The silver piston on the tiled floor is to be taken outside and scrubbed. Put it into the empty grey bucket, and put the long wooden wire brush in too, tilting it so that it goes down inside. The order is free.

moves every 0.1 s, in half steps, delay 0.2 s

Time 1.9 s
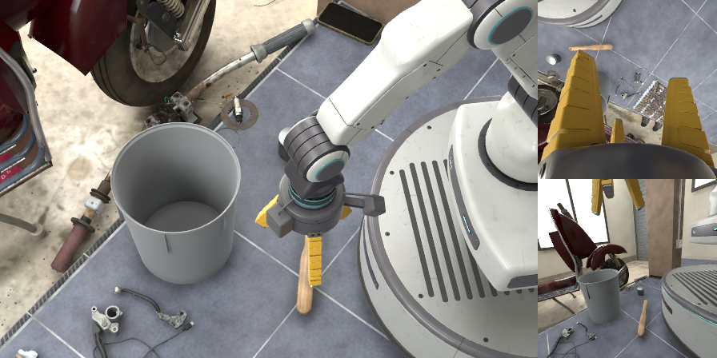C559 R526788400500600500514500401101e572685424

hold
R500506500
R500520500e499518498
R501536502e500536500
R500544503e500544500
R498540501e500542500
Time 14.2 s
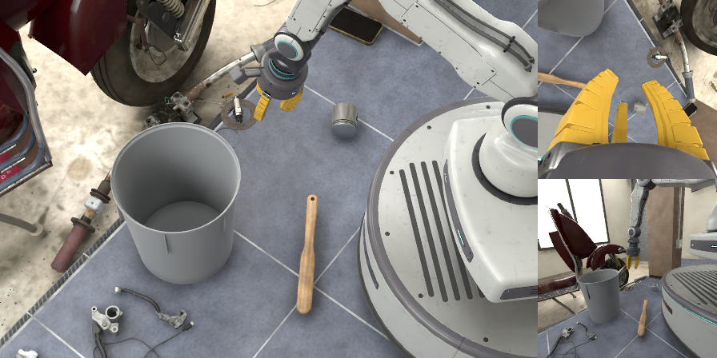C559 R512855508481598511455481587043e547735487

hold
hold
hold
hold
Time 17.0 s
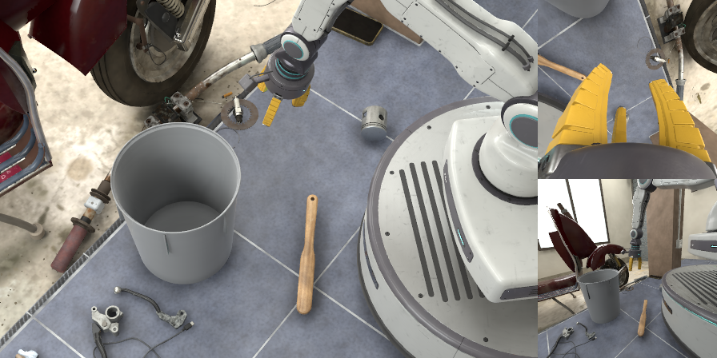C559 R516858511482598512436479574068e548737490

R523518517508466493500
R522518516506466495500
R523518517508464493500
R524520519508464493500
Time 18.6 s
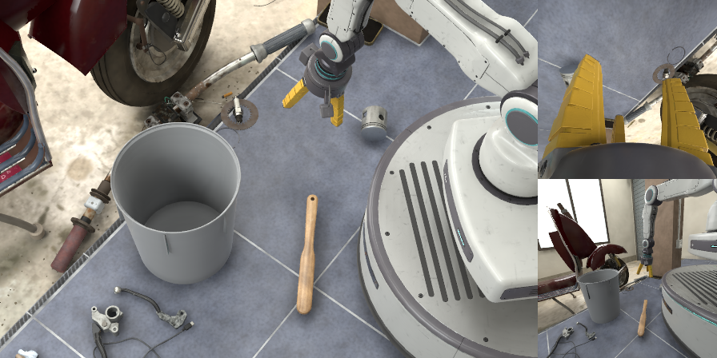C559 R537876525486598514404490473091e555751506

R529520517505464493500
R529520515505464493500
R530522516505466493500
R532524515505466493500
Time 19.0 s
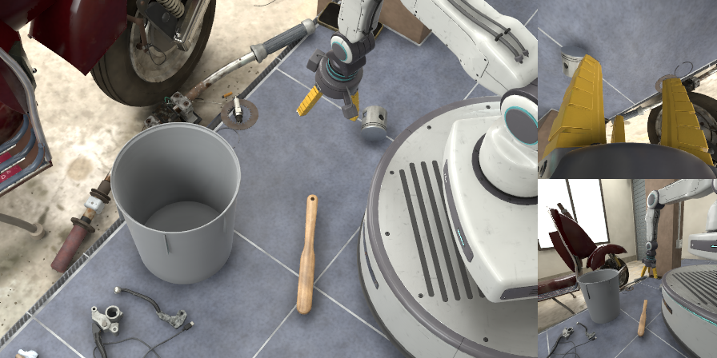C559 R543880529488598514415497448091e559755510

R534522515505464493500
R534522515505464493500
R534522515505464493500
R536524514505464493500
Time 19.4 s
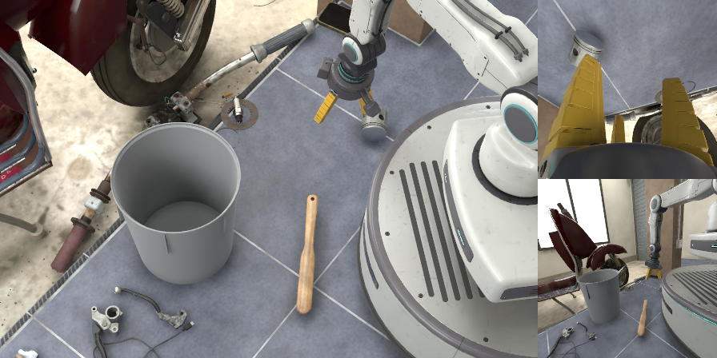C559 R550886532489598515432503427091e563760514

R539524514505466493500
R542524514505466493500
R546526513503464492500
R547528512503464492500
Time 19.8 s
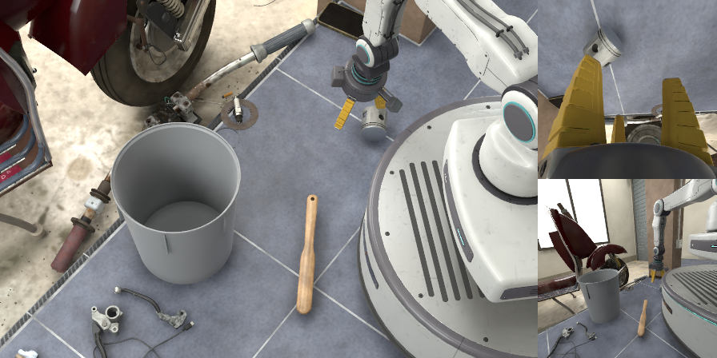C559 R558891535490598515454509412091e568764517

R549528510503466492500
R548524509505470493500
R538518507503480495500
R527512503502488496500
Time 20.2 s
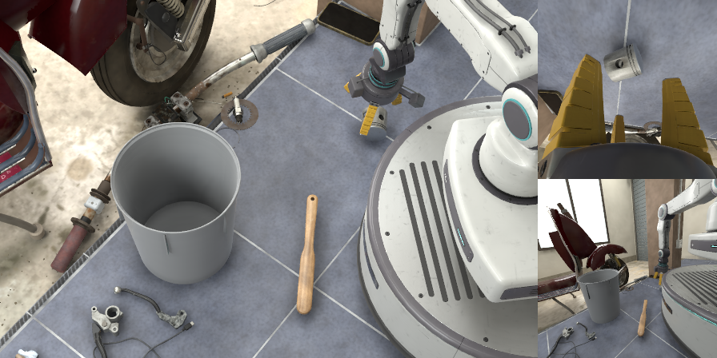C559 R568897537492599515479513403091e575770521

R514506501
hold
R501500502500500500500
hold
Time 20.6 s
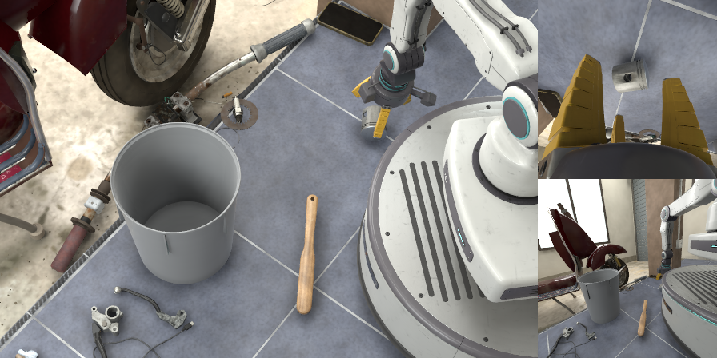C559 R573899538493598516487515402091e579773523

R500502500
R498508501
R498518501
R498534504
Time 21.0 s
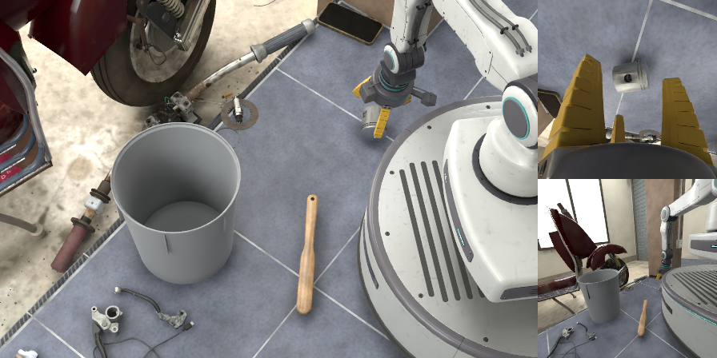C559 R573900538493598516488515402091e579774523

R497546505
R497550505
R497548505
R497538505
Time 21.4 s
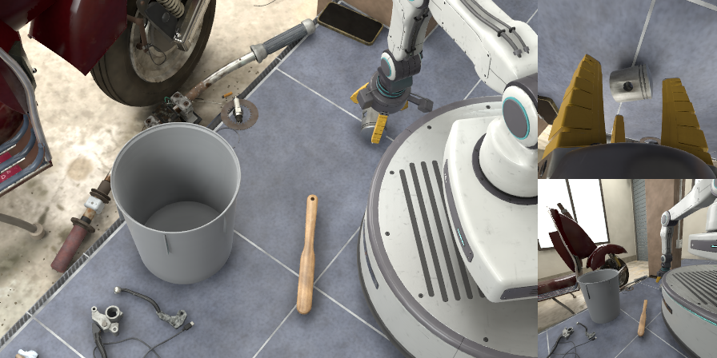C559 R572908539493599516488515402091e580780523

R498526504
R500512500
R500502500
hold
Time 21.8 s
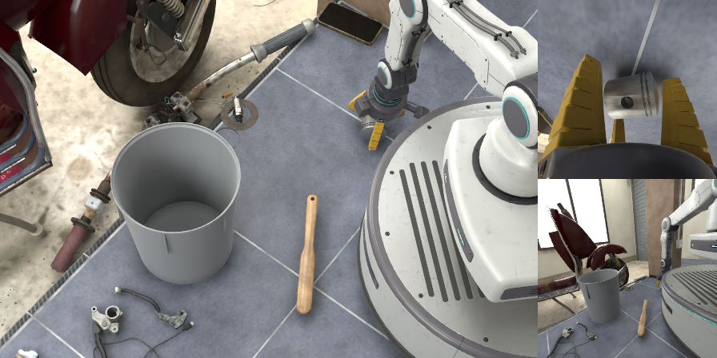C559 R572915540493599515488515402091e580789521

R500500500500502500460
R500500500500502500460
R500500500500500500460
hold
hold
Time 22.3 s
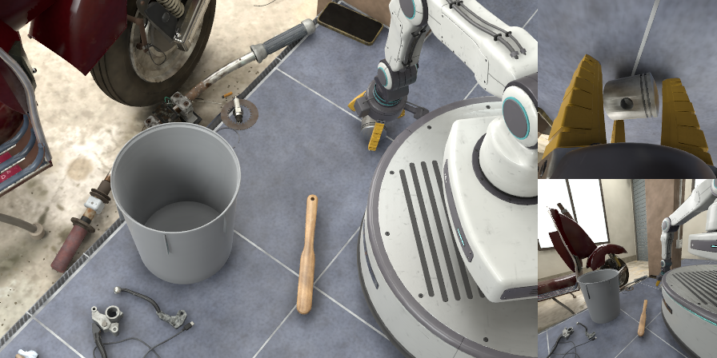C559 R572915540493599516487515402091e580790521

R500500500500500500460
R500500500500500500461
hold
hold
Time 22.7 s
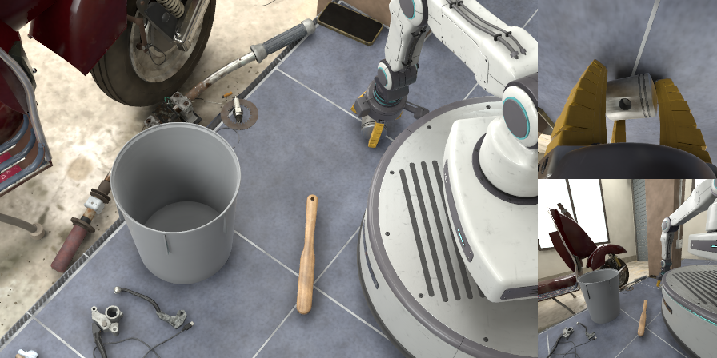C559 R572915540493599516487515402073e580790521

hold
hold
hold
R494488502500502500500
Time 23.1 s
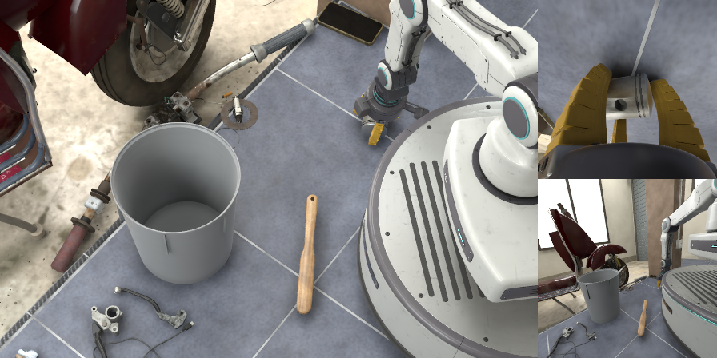C559 R572915540493599516487515402065e580790521

R488474505501506502500
R477456507500512503500
R467444508500518506500
R462452502501524507500
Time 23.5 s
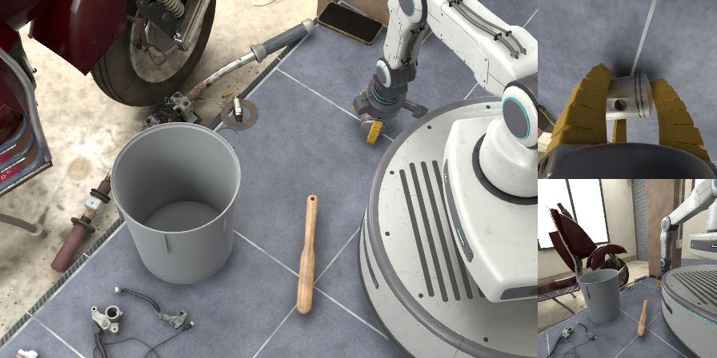C559 R571913540493598516485515402065e579787521

R459470493504528510500
R460482490503532513500
R458488489503534513500
R460492487503532516500
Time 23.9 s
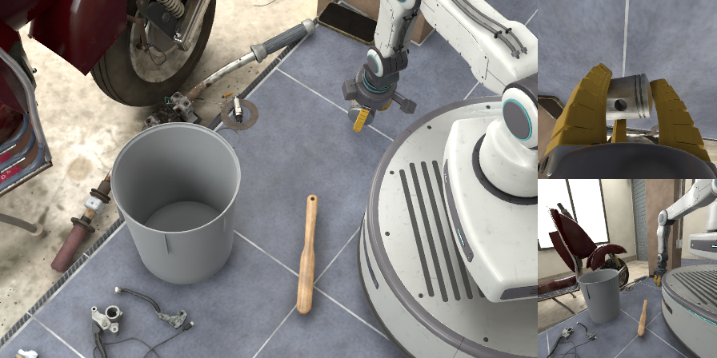C559 R563904541490598519467514407065e574778520

R460492485503532516500
R458492486502532517500
R460494487502532517500
R460496485500532518500
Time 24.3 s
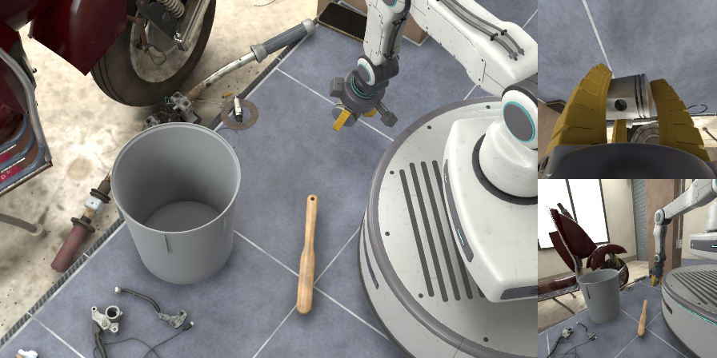C559 R555902538484596524444511418065e568777517

R459496483500530518500
R460496485500530521500
R460496485500530521500
R460496485499528523500
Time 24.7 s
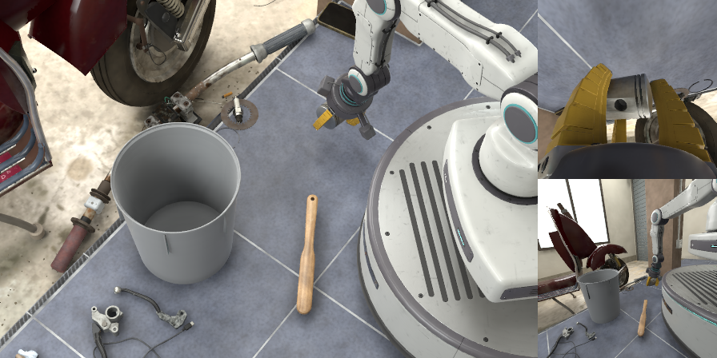C559 R546901535478593529425503434065e563778513

R460496485499528523500
R460498485497528524500
R461500486497526524500
R460500485496526525500
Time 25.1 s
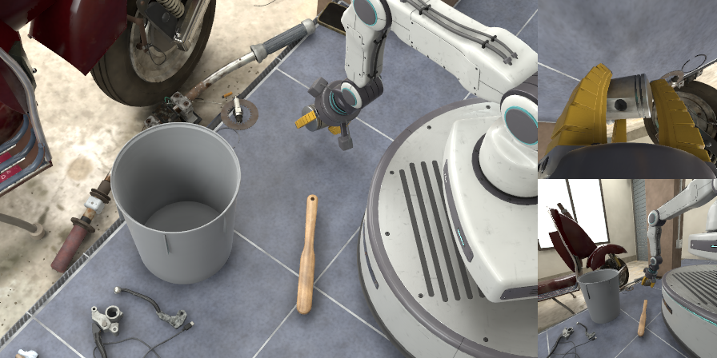C559 R538900533470589534413488453065e558779509

R461498483494526527500
R461500483494524527500
R461502483494524527500
R461502486493522528500
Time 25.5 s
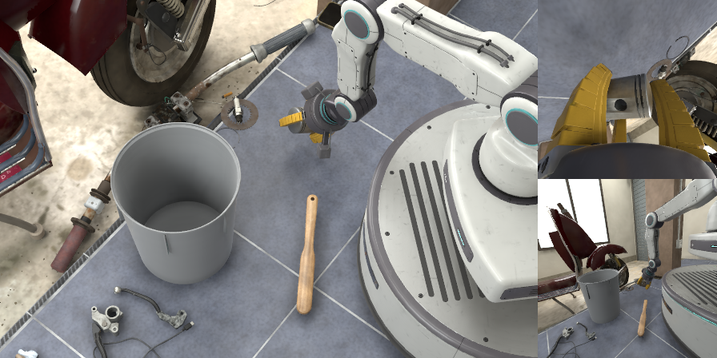C559 R530900530461584538409470472065e555783505

R463502485493522528500
R463502485491520529500
R463502482490520528500
R463502485490520528500
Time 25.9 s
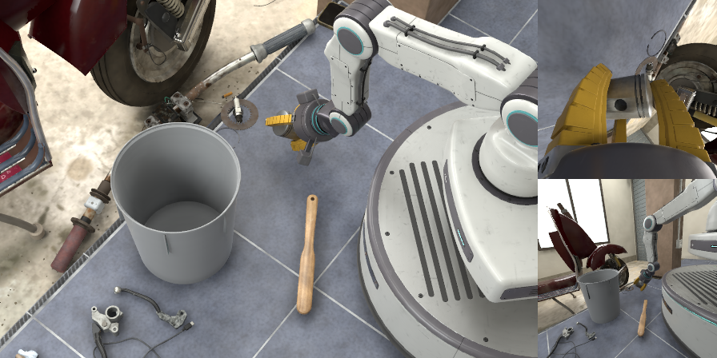C559 R521901527452577542413451490065e552787500

R464504484488518529500
R464506484488518529500
R464506484487516530500
R464508484488514529500
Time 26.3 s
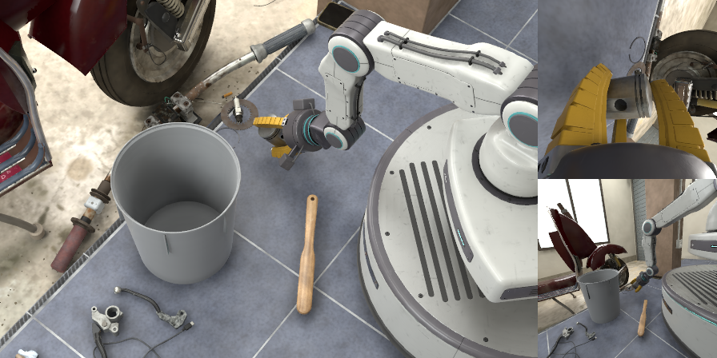C559 R513902523443569544426433507065e550793495

R468512485488514529500
R473522487489512523500
R478530490490508519500
R485532492493506514500
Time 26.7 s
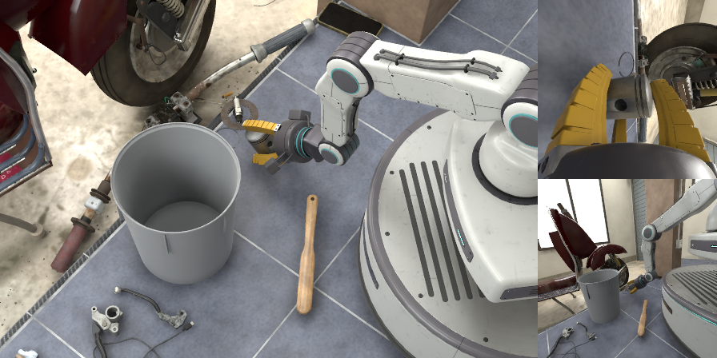C559 R506904520434559545444420522065e550801490

R492526494497504508500
R496514498
R500504500498500501500
hold
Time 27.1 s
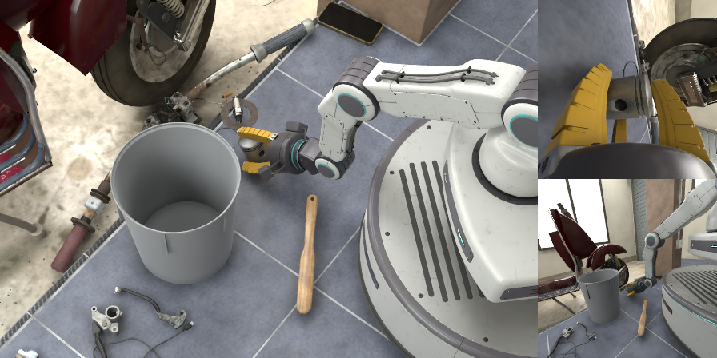C559 R502910519430554546454416529065e553811486

R500498500
hold
hold
R500500500500500500517
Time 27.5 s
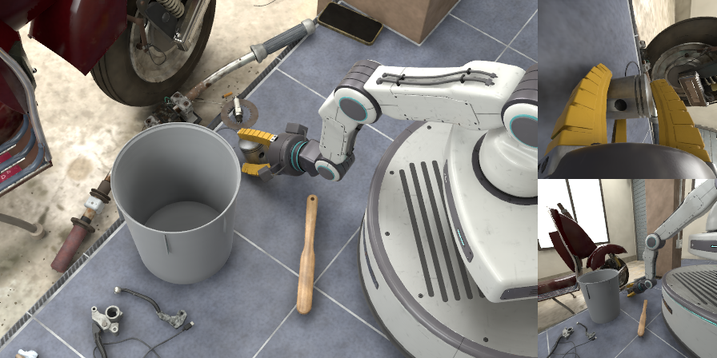C559 R502911519430554546455416530065e554812485

hold
hold
hold
hold
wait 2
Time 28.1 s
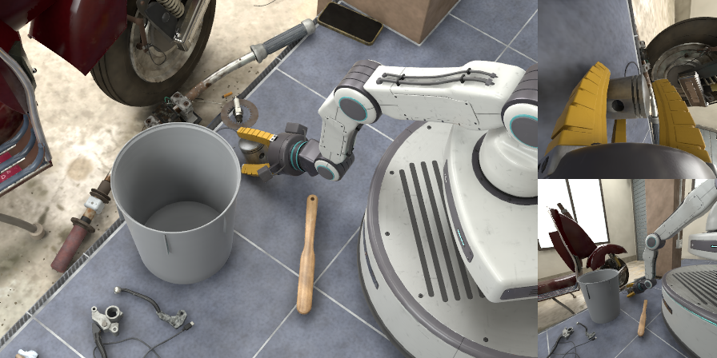C559 R502911519430554546455416530074e554812485

hold
hold
hold
R502500499497500497500
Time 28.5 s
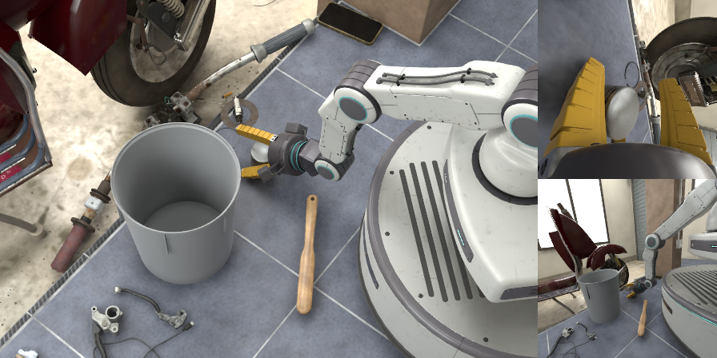C559 R502911519430554546455416530084e554812485

R503498497493500492500
R504498499488502489500
R506498498483506483500
R509498495477508480500
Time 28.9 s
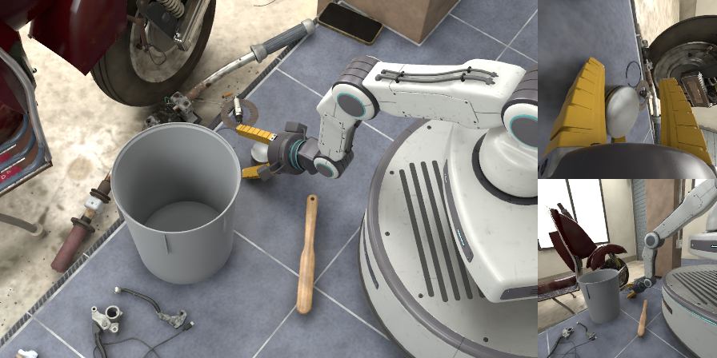C559 R503911518432558544452419533084e553810486

R509496492476508479505
R509496492475510477500
R508496493473512478500
R509496495476512479500
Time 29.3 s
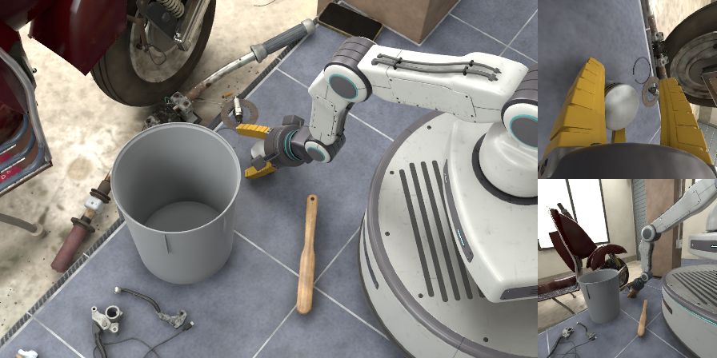C559 R505910517444574536443433548084e549801489

R510496494476512479500
R510496494476514479500
R508496493477514477500
R509496492477514477500
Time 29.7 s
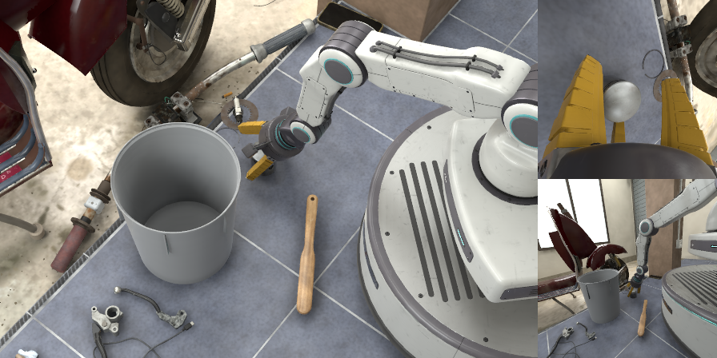C559 R507909516460588526440453565090e546793490

R509496492479514476500
R510496494480514477500
R507496496484512482500
R506498498488510486500
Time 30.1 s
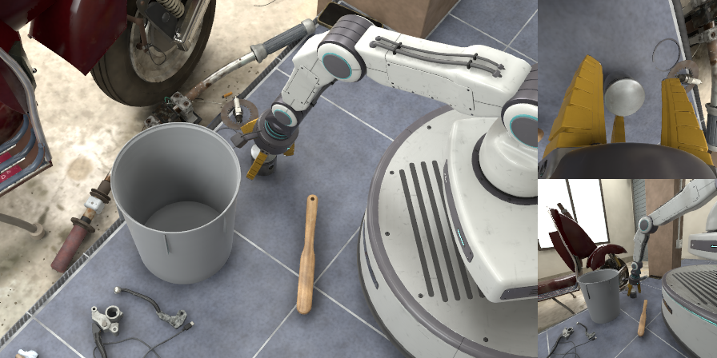C559 R508909514478596514441475577090e545789491

R505500496492506491500
hold
hold
R500500500500500500500
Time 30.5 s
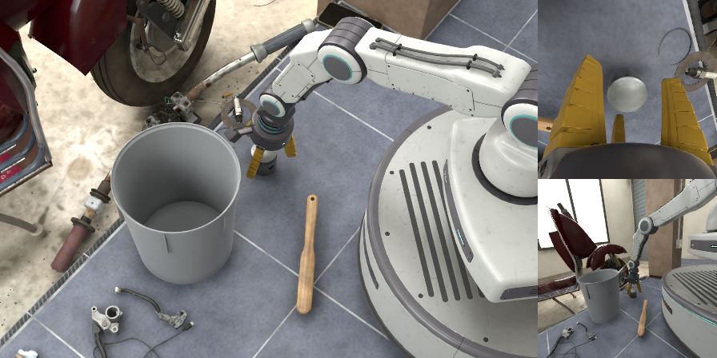C559 R510908513487599508445486582090e545790490

hold
R500500500500500500460
R500498500500500500460
R500498500500500500460
hold
R500500500500500500460
R500500500500500500463
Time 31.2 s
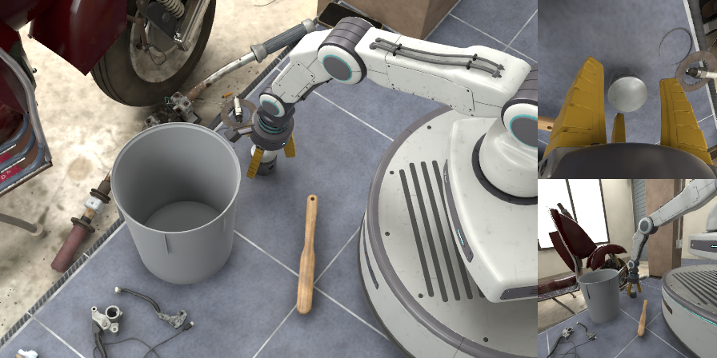C559 R510908513488599508445486582083e545790490

hold
hold
hold
hold
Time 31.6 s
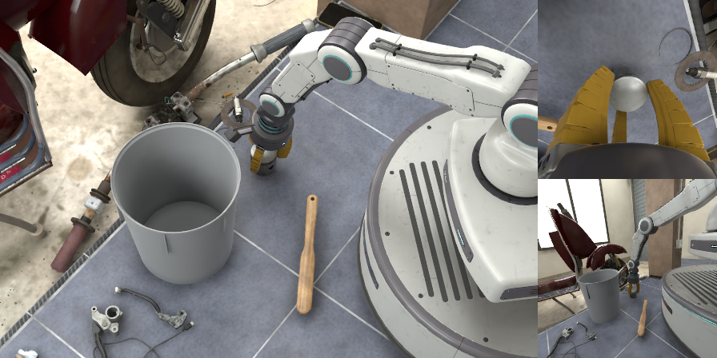C559 R510908513488599508445487582056e545790490

hold
hold
R498490501
R496474498
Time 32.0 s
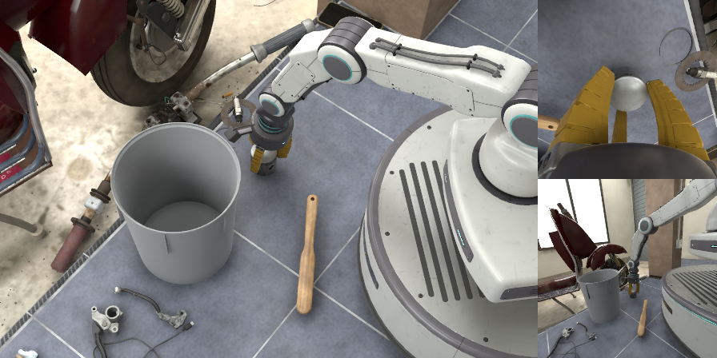C559 R510908513488599508445487582055e545790490

R495444494500498500500
R494418490500496500500
R491402489500496500500
R491396487500496500500
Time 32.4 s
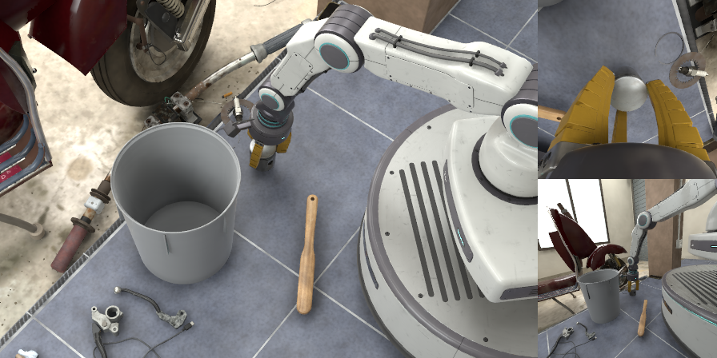C559 R509900513487599508444486582055e544783491

R490394485
R490394485499496498500
R491394487499496498500
R491394487500496500500
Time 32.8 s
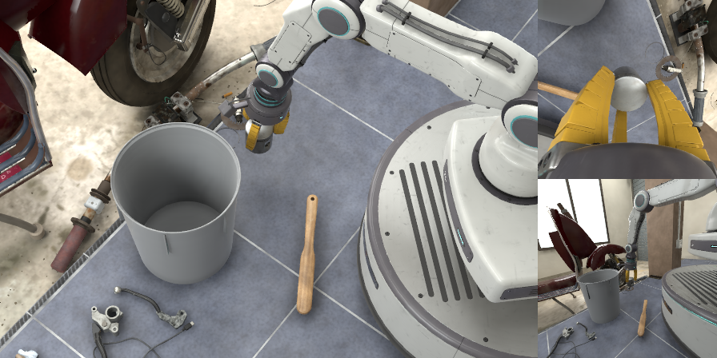C559 R507877510486599508442485580055e541761490

R488394484500496500500
R487396479500494500500
R482402470500492500500
R473408460500490500500
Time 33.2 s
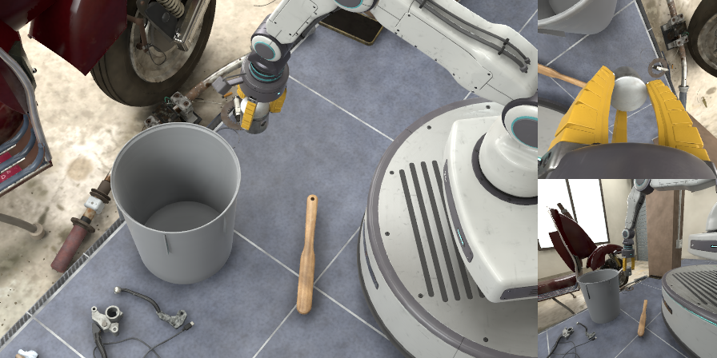C559 R505854506486599508439485578055e544740485

R461424444500486500500
R452440430500482500500
R446462420501480502500
R442480413500478503500
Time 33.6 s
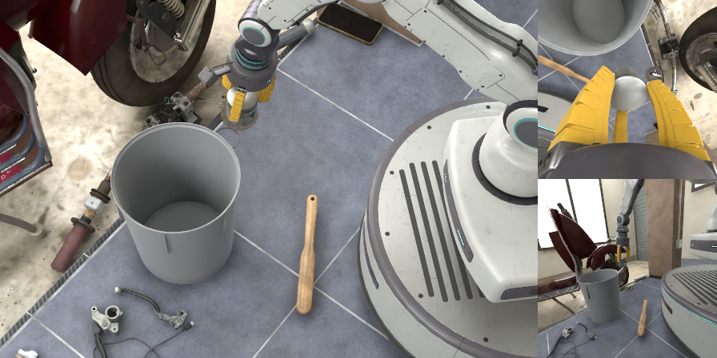C559 R498836496485599506432485572055e546725477

R442500410500478503500
R441510411501478504500
R445512416500480503500
R451512426500484503500
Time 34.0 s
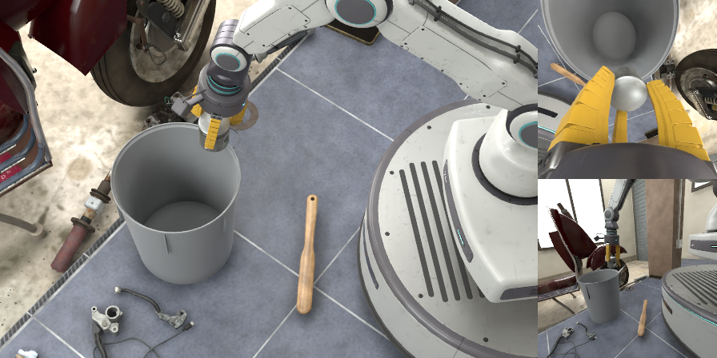C559 R486833478483598504422484560055e543725465

R465508445500490503500
R478504466500494503500
R488500484
R498500494500498500500
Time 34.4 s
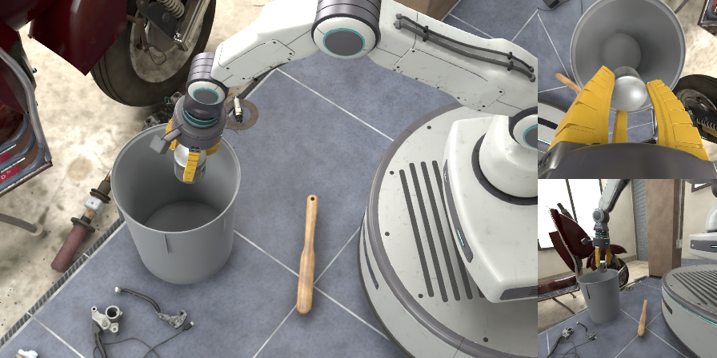C559 R476835463481598502416482551055e537732456

hold
hold
R501510502
R501524502
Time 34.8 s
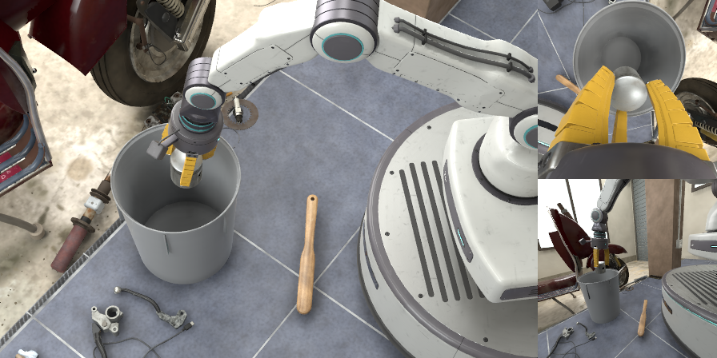C559 R475836463481598502416482550055e537732455

R500546500
R498566501
R500582500
R500586500
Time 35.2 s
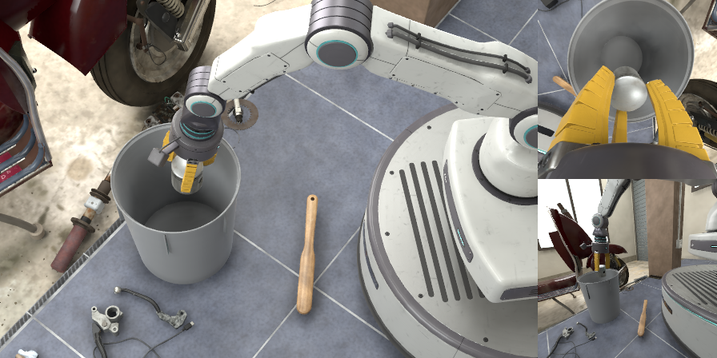C559 R475846463481598502416482551055e534739456

R500588500
R500588500
R500588500
R500588500
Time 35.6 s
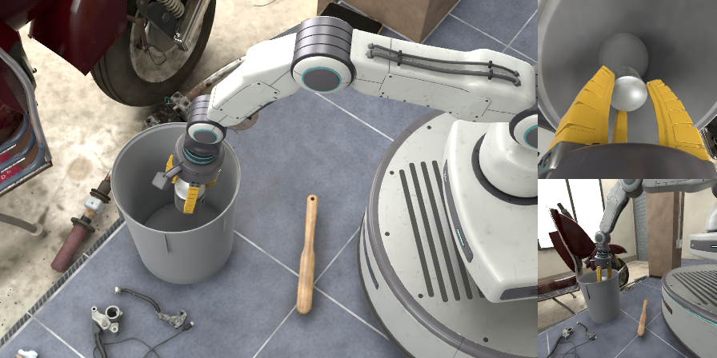C559 R475863463481598502416482551055e531751456

R500588500
R500588500
R500588500
R500586500
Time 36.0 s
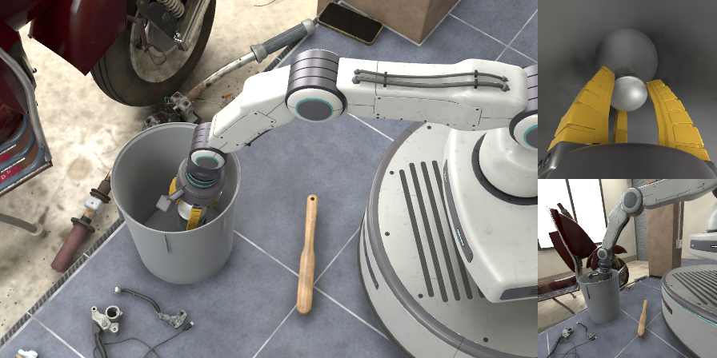C559 R475883463481598502415483551055e530770456

R500576500
R499564498
R499546498
R500532500500500503515
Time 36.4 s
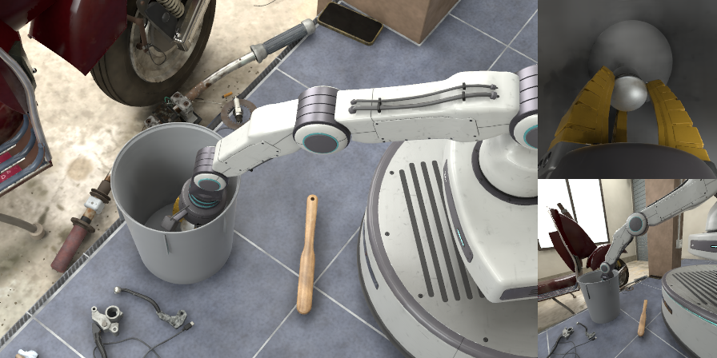C559 R475902463481598502416483551055e535797456

R498514501
R500504500500500500500
hold
hold
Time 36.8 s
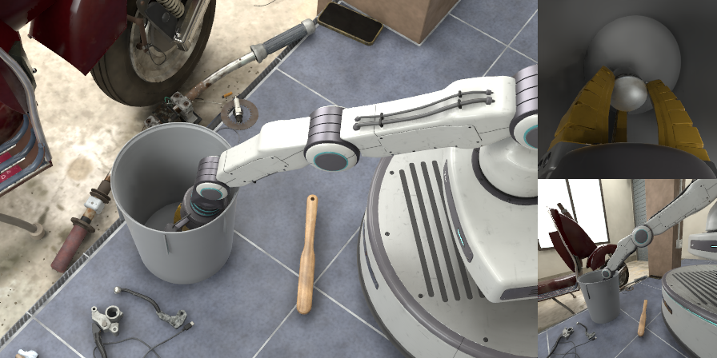C559 R475906463480598502416482551057e538804455

hold
hold
hold
R500486500
R500470500
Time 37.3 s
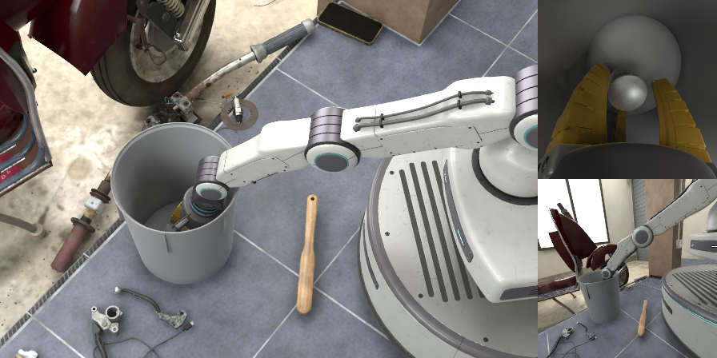C559 R475906462480598502416482551070e539805455

R498444501
R500422500
R500404500
R502400499
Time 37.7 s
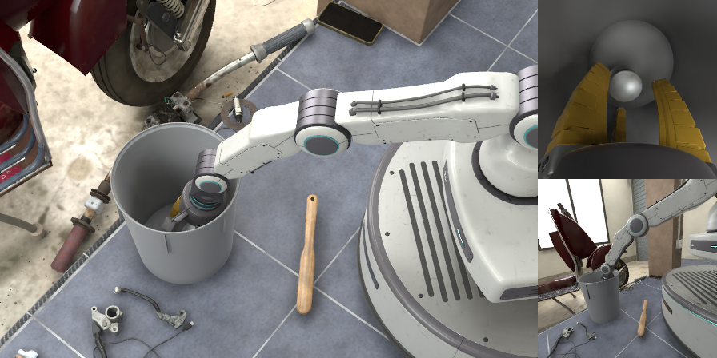C559 R475898463480598502416481551070e534793456

R500396500
R501394502
R504394502
R507394502
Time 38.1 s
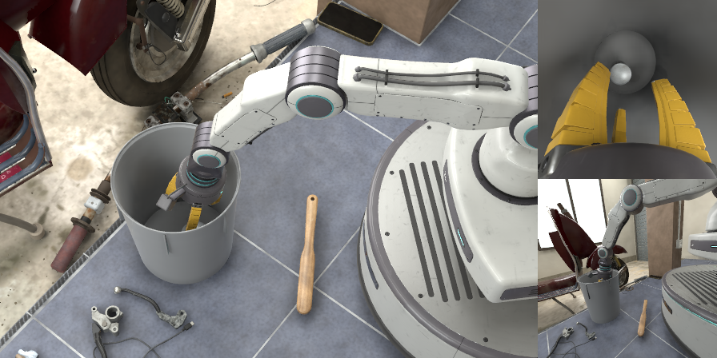C559 R475876463479598502416481551070e530768456

R515394502499504496500
R525398504499506496500
R542408508498508494500
R563424514496514490500
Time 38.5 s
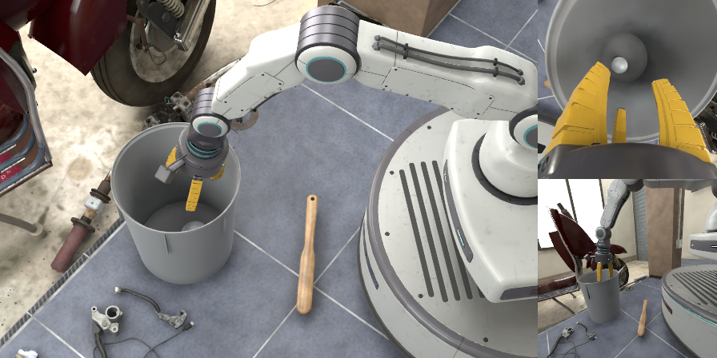C559 R478852463481598502416482552070e532745456

R582456518497518487500
R598492521497522487500
R601522521495524486500
R596540522495524486500
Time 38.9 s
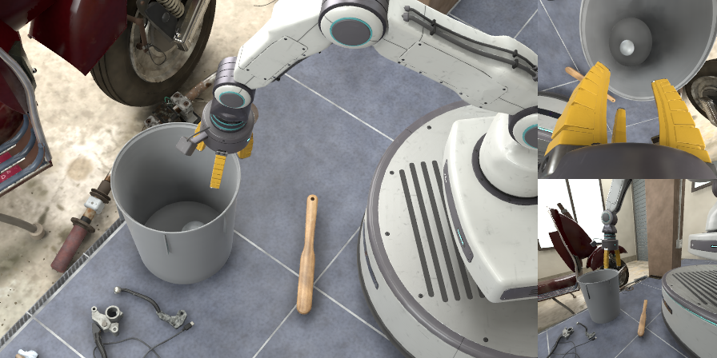C559 R493839466487599502422488561070e540727458

R588556518497524487500
R578570516497522487500
R569580514497522487500
R562586512497520487500
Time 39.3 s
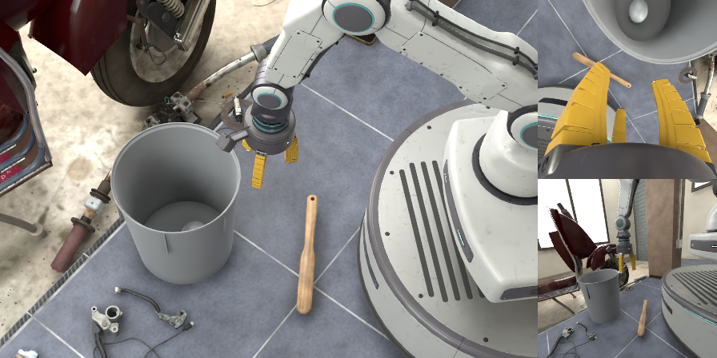C559 R513849470497600501434497575070e541726463

R555592511498518489500
R546596510498518491500
R539598508498516491500
R534596505499514493500
